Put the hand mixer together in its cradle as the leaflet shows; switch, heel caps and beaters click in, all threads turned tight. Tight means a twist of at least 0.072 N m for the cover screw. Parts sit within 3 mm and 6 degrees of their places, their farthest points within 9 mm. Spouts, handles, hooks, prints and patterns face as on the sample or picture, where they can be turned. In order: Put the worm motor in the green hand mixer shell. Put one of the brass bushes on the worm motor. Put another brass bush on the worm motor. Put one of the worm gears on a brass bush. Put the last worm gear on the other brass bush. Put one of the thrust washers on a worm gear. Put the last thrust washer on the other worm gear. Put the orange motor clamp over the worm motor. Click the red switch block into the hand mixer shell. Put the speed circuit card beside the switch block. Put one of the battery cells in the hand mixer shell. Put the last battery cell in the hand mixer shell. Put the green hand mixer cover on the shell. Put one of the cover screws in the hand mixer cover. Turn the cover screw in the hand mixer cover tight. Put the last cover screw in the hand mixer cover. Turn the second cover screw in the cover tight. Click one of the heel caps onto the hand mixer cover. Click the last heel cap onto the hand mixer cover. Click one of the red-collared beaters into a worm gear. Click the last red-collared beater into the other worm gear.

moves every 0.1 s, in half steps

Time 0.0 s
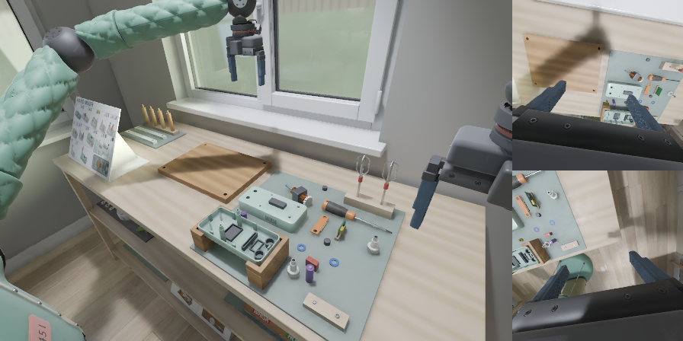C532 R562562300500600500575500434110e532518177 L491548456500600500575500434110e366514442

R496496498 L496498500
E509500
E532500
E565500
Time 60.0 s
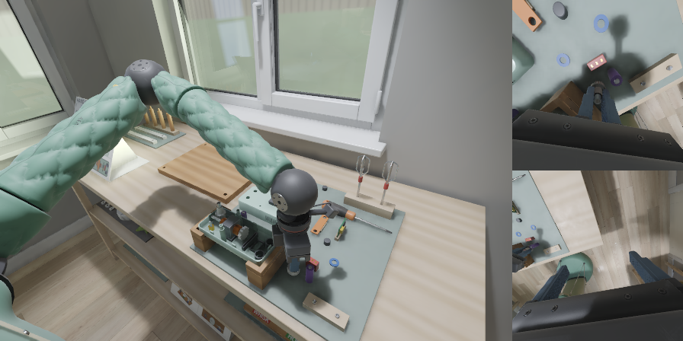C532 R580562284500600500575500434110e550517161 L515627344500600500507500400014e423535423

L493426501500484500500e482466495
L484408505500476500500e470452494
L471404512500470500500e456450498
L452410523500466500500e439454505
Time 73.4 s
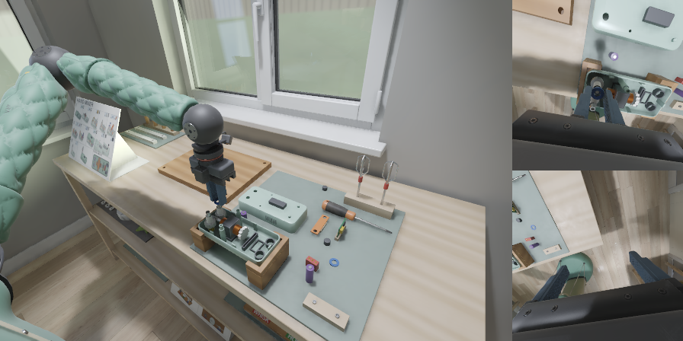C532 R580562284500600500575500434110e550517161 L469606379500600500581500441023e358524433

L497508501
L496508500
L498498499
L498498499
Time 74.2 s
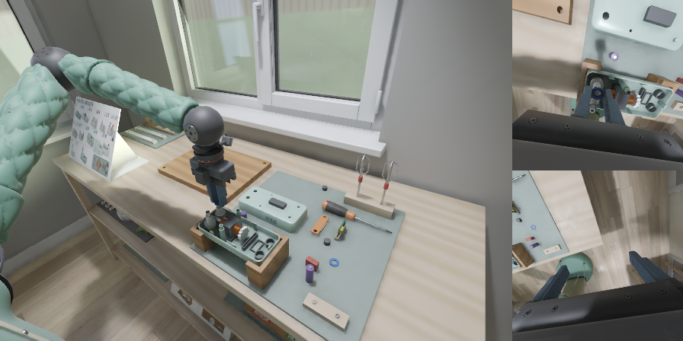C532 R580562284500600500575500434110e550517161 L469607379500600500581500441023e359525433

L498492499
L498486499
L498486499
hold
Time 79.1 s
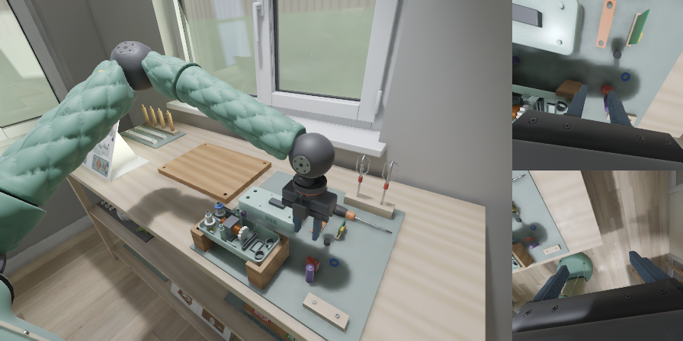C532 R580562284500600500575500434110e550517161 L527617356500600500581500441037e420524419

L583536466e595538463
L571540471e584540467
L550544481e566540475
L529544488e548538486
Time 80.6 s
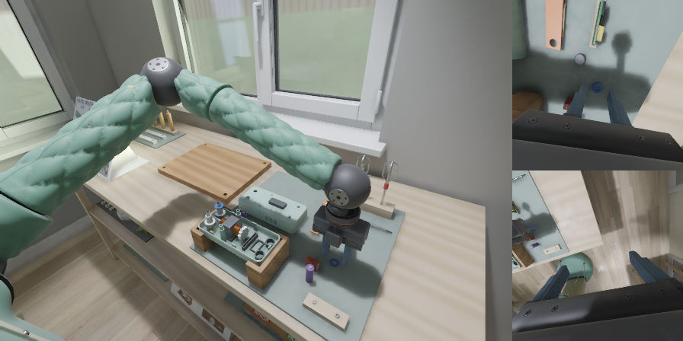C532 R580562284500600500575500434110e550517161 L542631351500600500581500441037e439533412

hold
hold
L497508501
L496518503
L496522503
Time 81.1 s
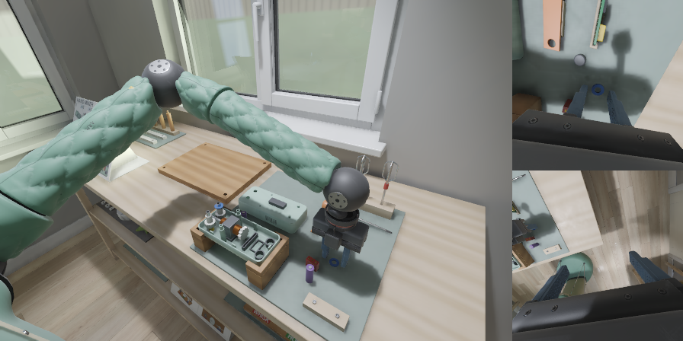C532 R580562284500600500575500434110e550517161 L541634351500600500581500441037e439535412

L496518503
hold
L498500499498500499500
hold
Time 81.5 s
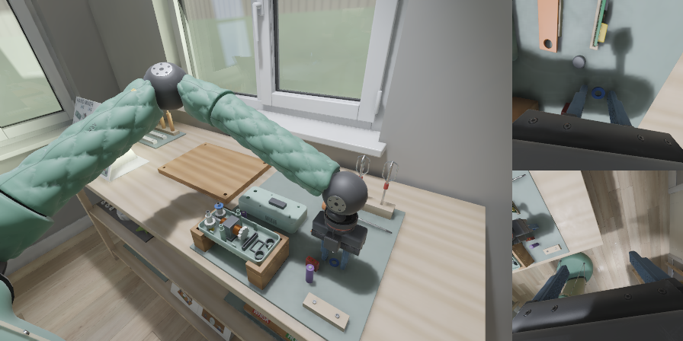C532 R580562284500600500575500434110e550517161 L541636351500600500581500441037e440536413

hold
L496496500500500500463
hold
hold
L498498499
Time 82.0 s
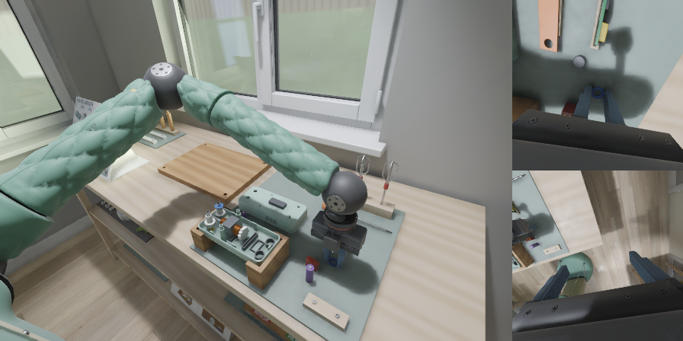C532 R580562284500600500575500434110e550517161 L541636351500600500581500441023e439536413

hold
hold
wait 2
L498486499
L497470501
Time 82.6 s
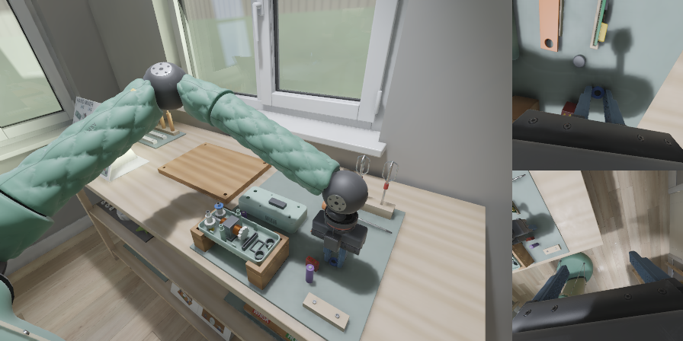C532 R580562284500600500575500434110e550517161 L541634351500600500581500441022e439536413

L490446502e490478497
L478428504e478468500
L453420509e459464510
L429428516e439466523
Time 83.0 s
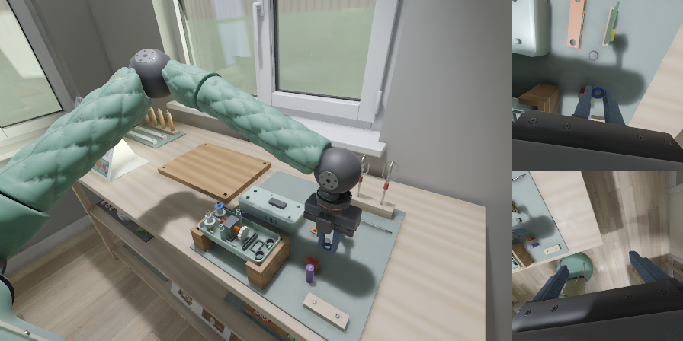C532 R580562284500600500575500434110e550517161 L535620353501600500581500441022e432529414

L412444523e428472531
L402460524e423480533
L397466526e416484533
L395470525e412488532
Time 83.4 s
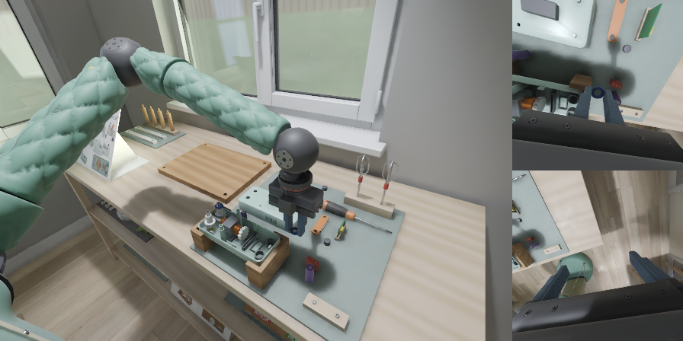C532 R580562284500600500575500434110e550517161 L515612358501600500581499441022e414522421

L395470525e410490531
L395468525e407492529
L395468525e404494525
L395470525e403498523
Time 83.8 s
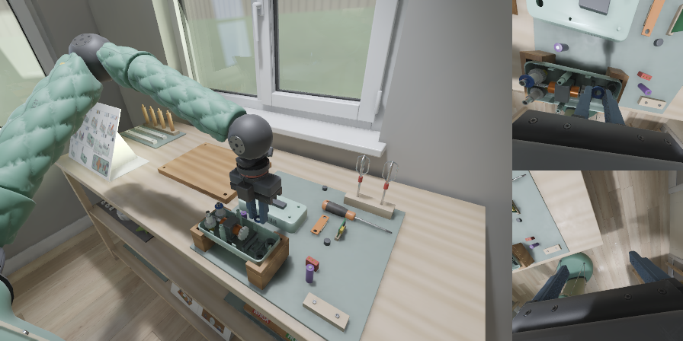C532 R580562284500600500575500434110e550517161 L493606363501600500581499441022e392519427

L397470526e401500519
L397468526e398504515
L401472523e402508513
L409478521e410512510
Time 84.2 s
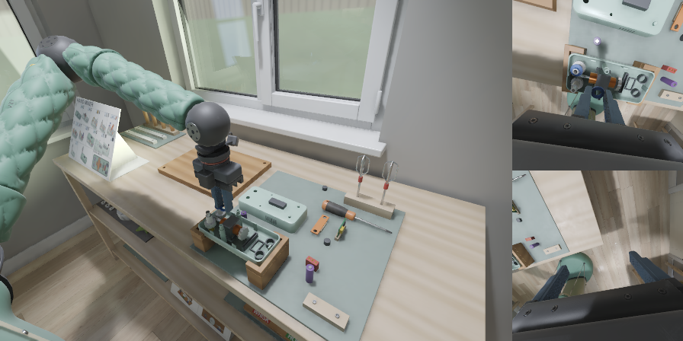C532 R580562284500600500575500434110e550517161 L473601368501600500581499441022e369518430

L423492519e426516509
L444506514
L470514507
L490518502
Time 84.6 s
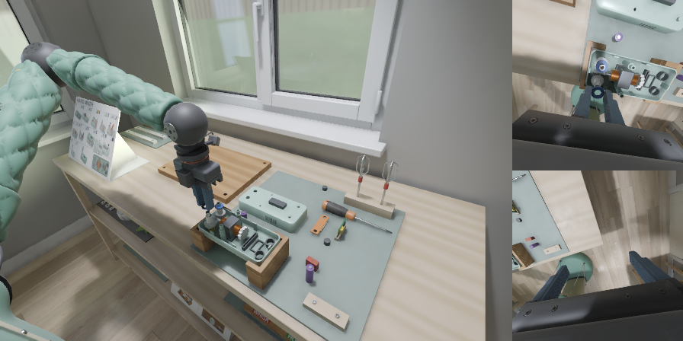C532 R580562284500600500575500434110e550517161 L463602371500600500581500441022e356521432

L498512499
L498504499
hold
hold
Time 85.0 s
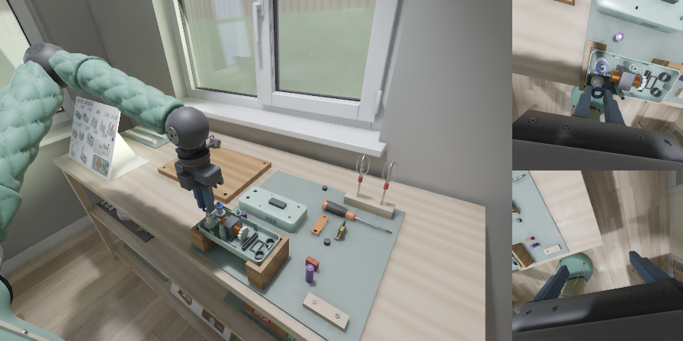C532 R580562284500600500575500434110e550517161 L463604371500600500581500441022e356522432

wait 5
L498498499
hold
hold
hold
L497500501
L497502501499500502500
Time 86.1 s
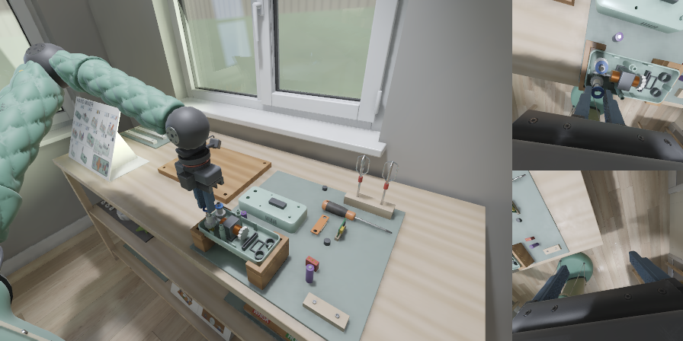C532 R580562284500600500575500434110e550517161 L463604370500600500581500441022e356522432

L495504502
L496506500
L497508501
L498508499
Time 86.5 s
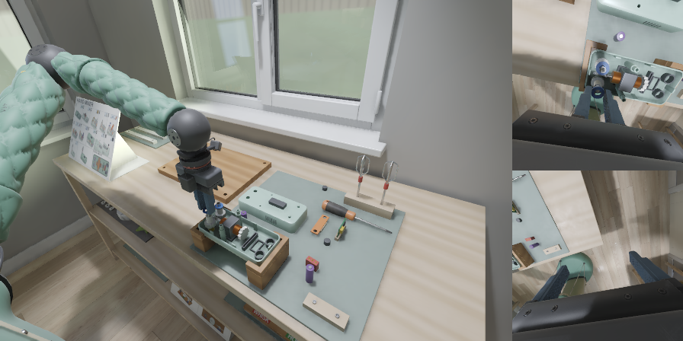C532 R580562284500600500575500434110e550517161 L463605371499600499581500441022e357523433

L498508499
L497508501
L497498501
hold
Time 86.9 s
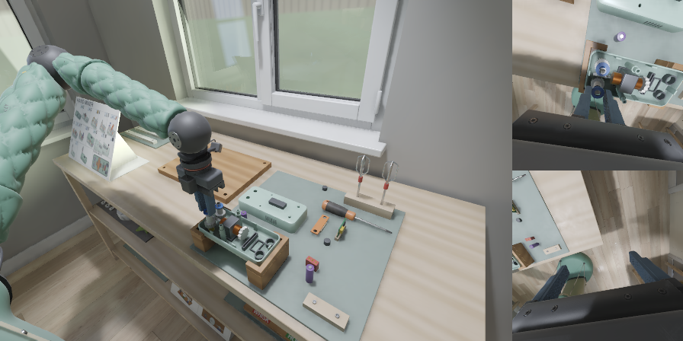C532 R580562284500600500575500434110e550517161 L463606371499600499581500441022e357524433

hold
hold
L496496498
hold
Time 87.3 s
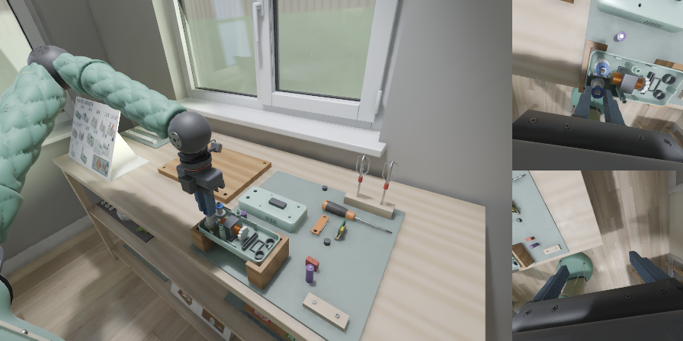C532 R580562284500600500575500434110e550517161 L463606371499600499581500441022e357524433

hold
L497494501
L497486501
L498486499
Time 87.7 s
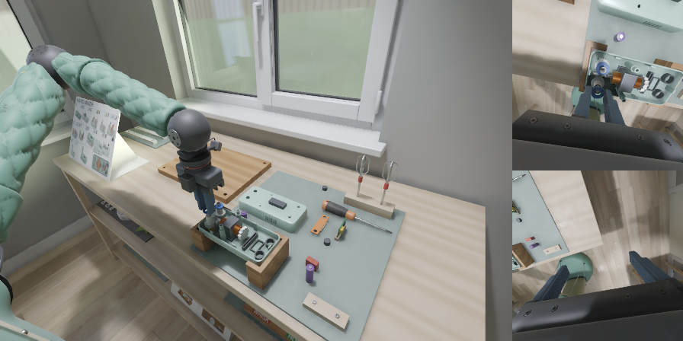C532 R580562284500600500575500434110e550517161 L463605371499600499581500441022e357523433

hold
hold
hold
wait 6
L497500501497500501500
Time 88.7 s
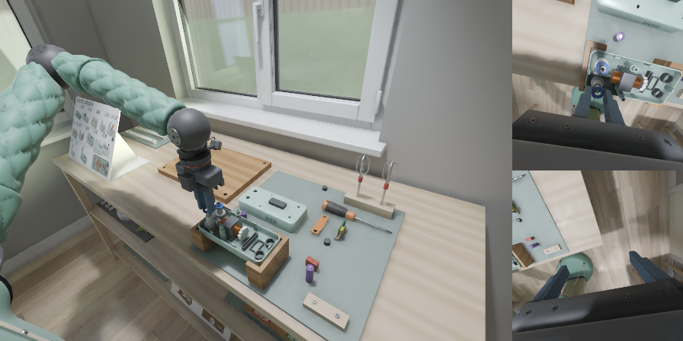C532 R580562284500600500575500434110e550517161 L463605371499600499581500441022e357523433

L496502503496500503500
L496504503
L497506501
L496508498
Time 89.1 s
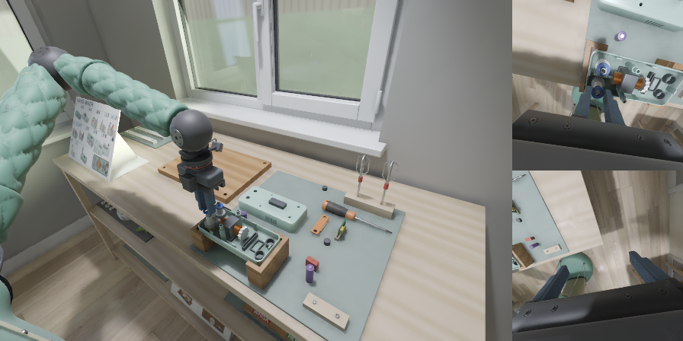C532 R580562284500600500575500434110e550517161 L463606371498600498581500441022e357524433

L496508498
L498508499
L497508501
L497510501
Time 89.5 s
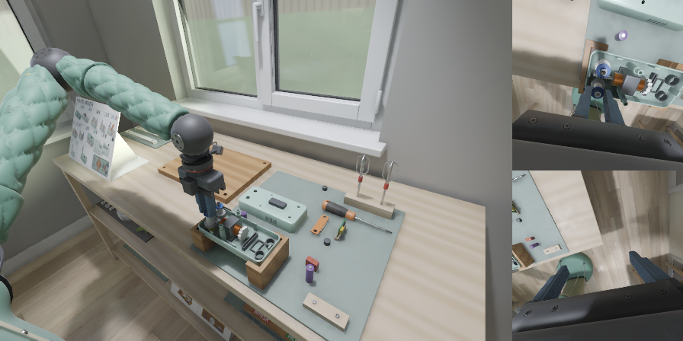C532 R580562284500600500575500434110e550517161 L463608371498600498581500441022e358525434

L498508499
L498504499
hold
hold
L496498500500500500510
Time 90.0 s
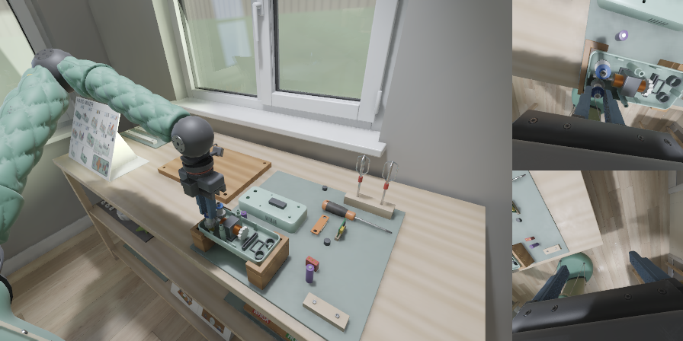C532 R580562284500600500575500434110e550517161 L463609371498600498581500441022e358526434

L496498500500500500509
hold
L498498499
hold
hold
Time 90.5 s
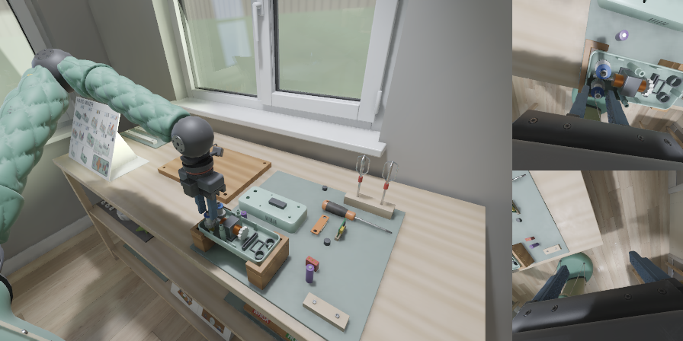C532 R580562284500600500575500434110e550517161 L463610371498600498581501441031e358526434

hold
hold
L500486500498500499504
L506472501
L533468506e533484492
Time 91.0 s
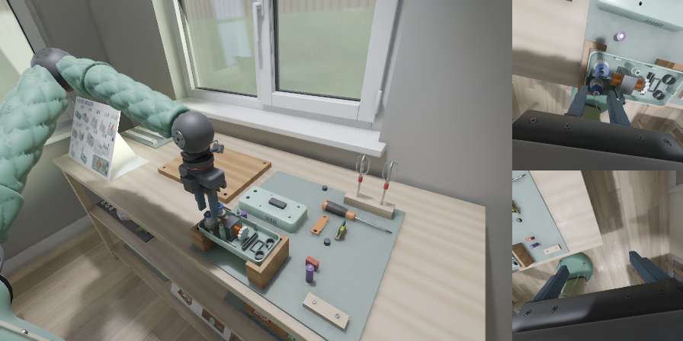C532 R580562284500600500575500434110e550517161 L464607371498600497581500441035e358525434

L563474508
L588490511
L605504515503502499500
L608514517e607504492
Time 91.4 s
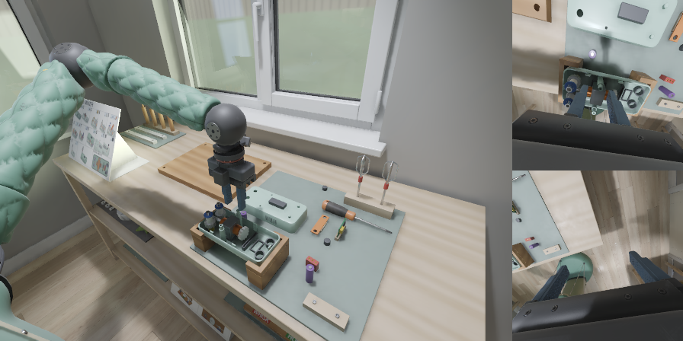C532 R580562284500600500575500434110e550517161 L484605374498600498580501440035e373523432

L609514515e604506490
L609512515502500496500e603512487
L606512516e599518486
L608514517e600520484
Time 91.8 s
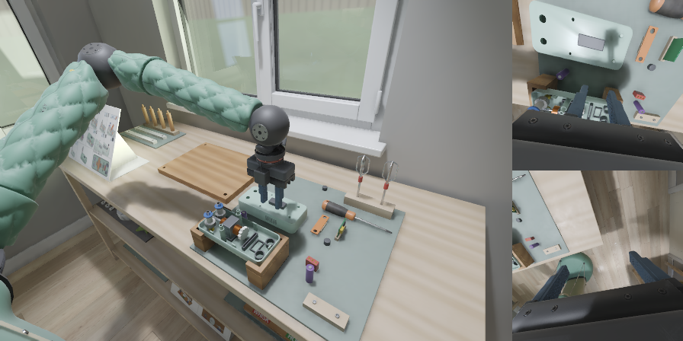C532 R580562284500600500575500434110e550517161 L507609377498600498580500440035e393524430

L611514516e602524480
L611516516502500496500e601528477
L605522515e595532477
L590538512e589540480
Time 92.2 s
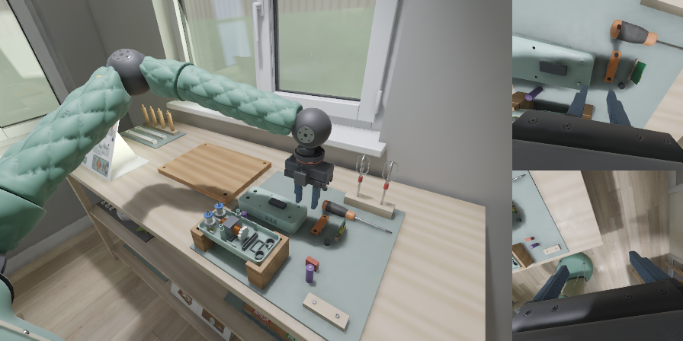C532 R580562284500600500575500434110e550517161 L531613380499600499580500440035e413529425

L572554512e578546484
L543564508e556548492
L519560503e537544498
L504542502e522530500
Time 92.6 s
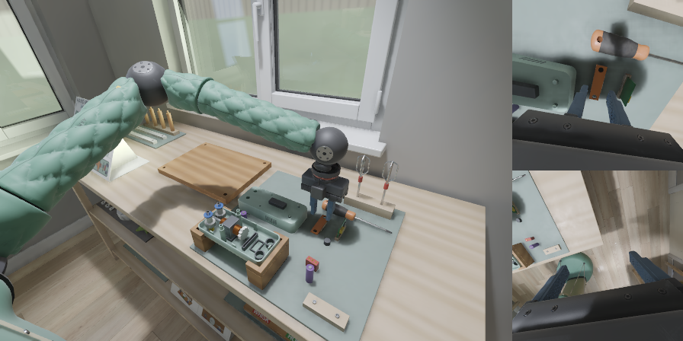C532 R580562284500600500575500434110e550517161 L539626382499600499580500440035e424536423

L497526501
L496512498501500498500
L498504499
hold
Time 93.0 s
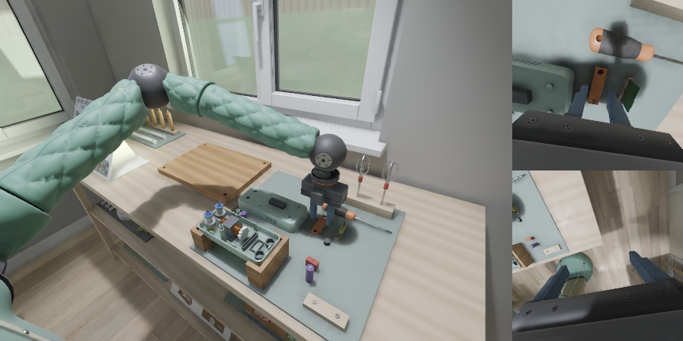C532 R580562284500600500575500434110e550517161 L539629382500600499580500440035e425538423

hold
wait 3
L496496500
hold
hold
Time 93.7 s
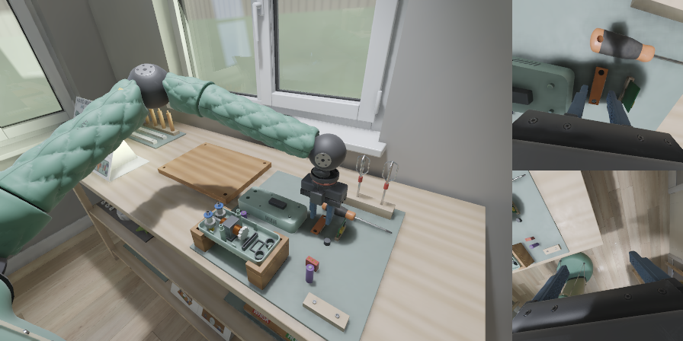C532 R580562284500600500575500434110e550517161 L539629382500600499580500440035e424538424

L498496499
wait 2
L497502501
L497508501
L497516501
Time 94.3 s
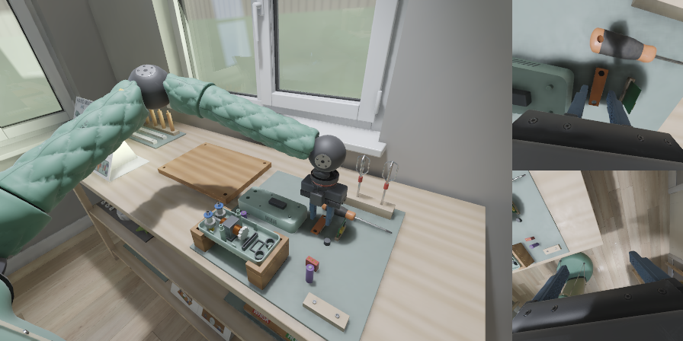C532 R580562284500600500575500434110e550517161 L539630382500600499580500440035e424539424

L498518499503498499500
L498516499
L498510499500500500500
hold
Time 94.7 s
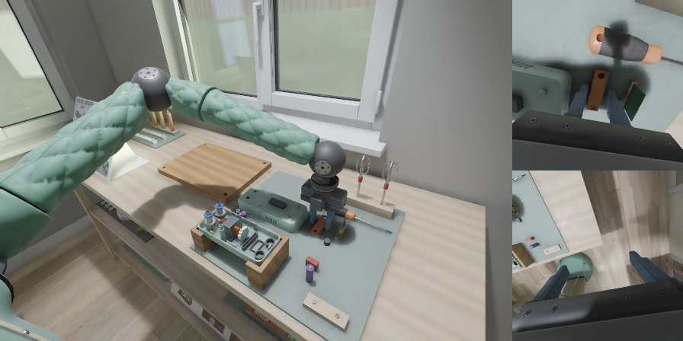C532 R580562284500600500575500434110e550517161 L539634382500600500581500441035e425540424

hold
hold
L496496500500500500465
hold
hold
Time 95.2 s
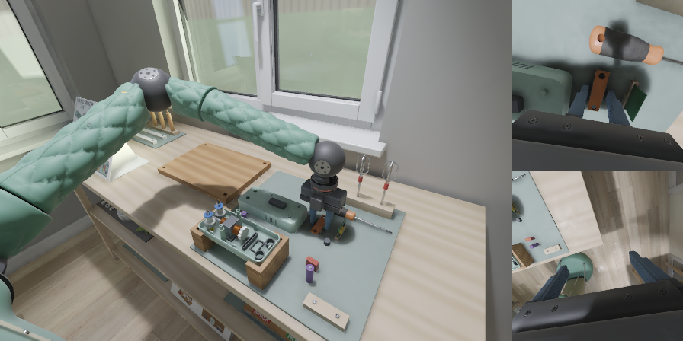C532 R580562284500600500575500434110e550517161 L539634382500600500580500441023e425540424

L498498499
hold
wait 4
L496486500
L492470498
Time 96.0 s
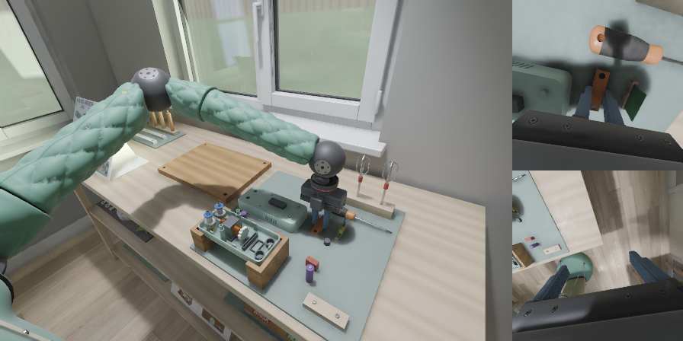C532 R580562284500600500575500434110e550517161 L539633382500600500580500441021e425540424

L476450494e487478498
L454442488e470468502
L430440482e451462509
L410444479
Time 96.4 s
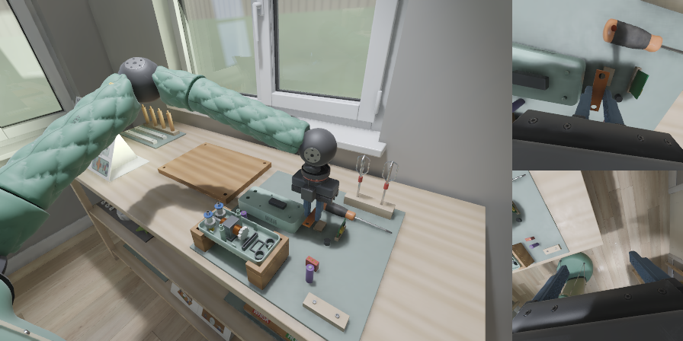C532 R580562284500600500575500434110e550517161 L533624380500600500580500441021e417532425

L400450476
L398454475
L398456475e431474512
L399454473e428470508
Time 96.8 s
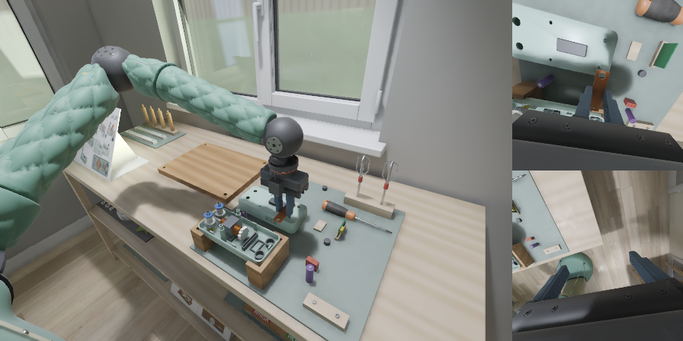C532 R580562284500600500575500434110e550517161 L510613375501600500580500441021e400525428

L399456473e427474508
L398456475
L402458477
L410464479
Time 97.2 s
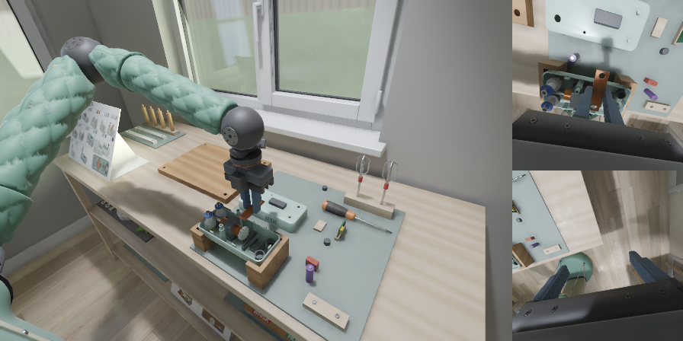C532 R580562284500600500575500434110e550517161 L490604369501600500580499440021e382520430

L424482482e449492503
L443498484
L469510491
L487514498500498500500
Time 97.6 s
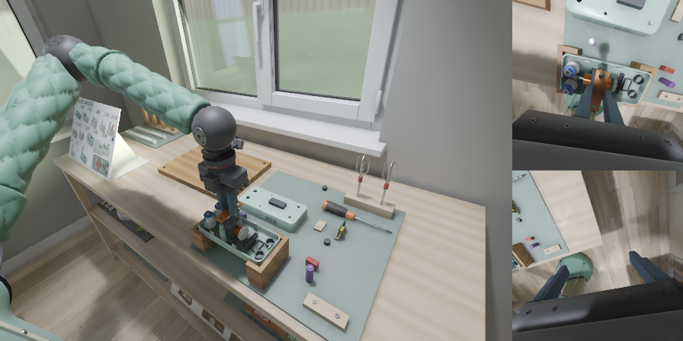C532 R580562283500600500575500434110e550517161 L478603366500600500580500441021e373519430

L496512500
hold
hold
hold
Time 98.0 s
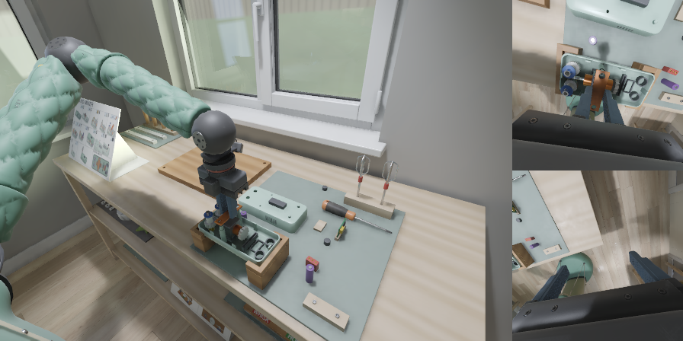C532 R580562284500600500575500434110e550517161 L478605366500600500581500441021e373519431

hold
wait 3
L498498499
L498500499
hold
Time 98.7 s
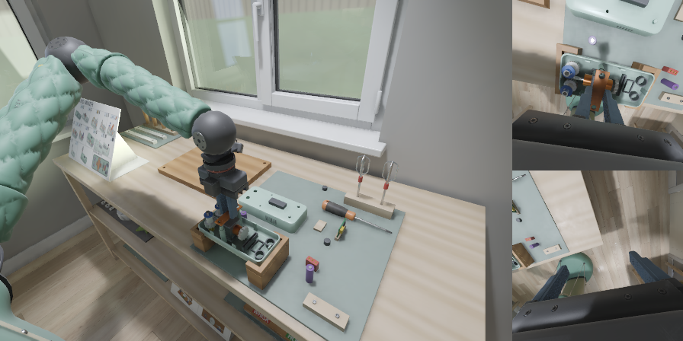C532 R580562284500600500575500434110e550517161 L478605366500600500581500441021e373520431

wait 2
L497498501
L497502501500502500500
L497506501
L498508499
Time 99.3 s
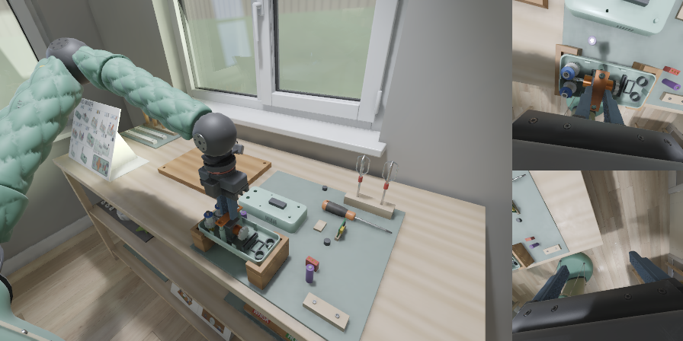C532 R580562284500600500575500434110e550517161 L478607366500600500580500440021e374520431

L498510499
L498510499
L497508501
L497506501
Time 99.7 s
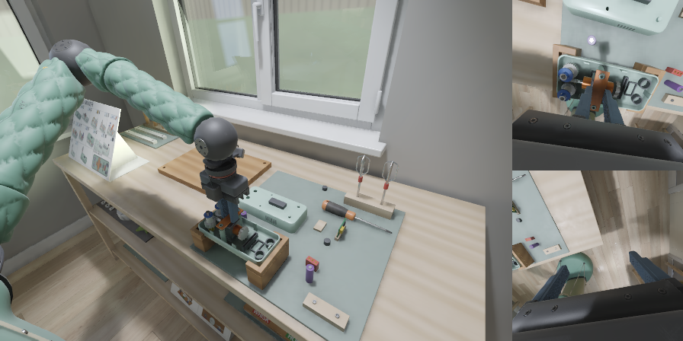C532 R580562284500600500575500434110e550517161 L478609366500600500580500440021e375521432

L496508500
L496508498
L498506499
hold
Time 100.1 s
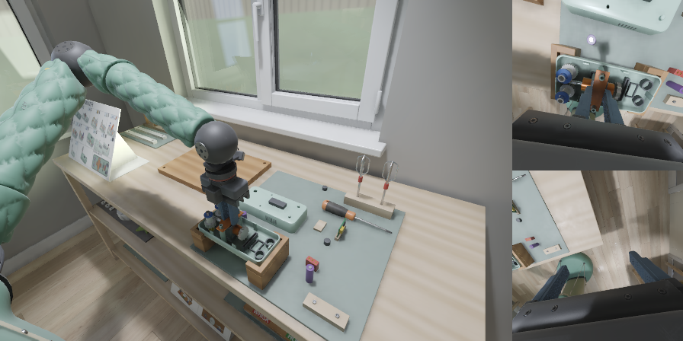C532 R580562284500600500575500434110e550517161 L478611366500600500580500440021e375522432

hold
L497500501500500500510
L497500501500500500508
hold
